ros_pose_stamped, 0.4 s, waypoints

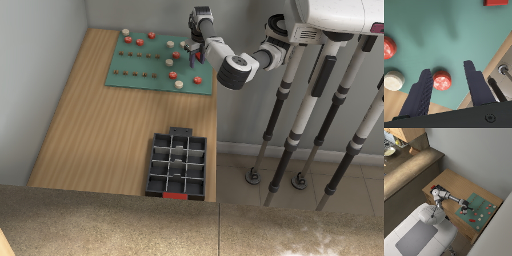R 543 -58 79, -1 0 -100, -79 -61 0, 41. Base. Camera 602 1287 1140, -4 -68 -74, -100 -3 8
pose: {position: {x: 0.5431, y: -0.0583, z: 0.0793}, orientation: {x: 0.898, y: -0.440, z: -0.004, w: 0.000}}
gripper: {position: 0.0410}
base: {forward: 0.0000, left: 0.0000, turn_left: 0.000}

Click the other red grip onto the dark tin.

pose: {position: {x: 0.5358, y: -0.1802, z: 0.0660}, orientation: {x: 0.856, y: -0.517, z: -0.001, w: 0.000}}
